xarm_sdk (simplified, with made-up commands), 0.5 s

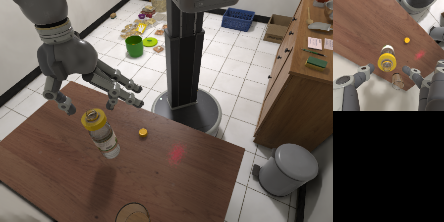R 593 -529 1184, 12 -2 -99, 19 98 0, 75, tips 0 -50 176, 30 123 159, 0 48 178, -30 125 156. Camera 962 -428 1552, -61 16 -78, 30 95 -4
arm.set_servo_cartesian([593.5, -529.3, 1184.1, 179.8, 6.9, 169.2])
arm.set_gripper_position(419)
arm.move_thumb(0.0, -50.2, 175.8)
arm.move_index(30.3, 123.0, 158.6)
arm.move_middle(0.0, 48.1, 178.2)
arm.move_ring(-30.3, 125.4, 156.2)

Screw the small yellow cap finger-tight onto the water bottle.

arm.set_servo_cartesian([573.0, -437.4, 1178.2, 179.9, 4.0, 166.1])
arm.set_gripper_position(426)
arm.move_thumb(0.0, -50.9, 175.9)
arm.move_index(30.3, 124.1, 157.6)
arm.move_middle(0.0, 49.0, 178.3)
arm.move_ring(-30.3, 124.9, 157.1)
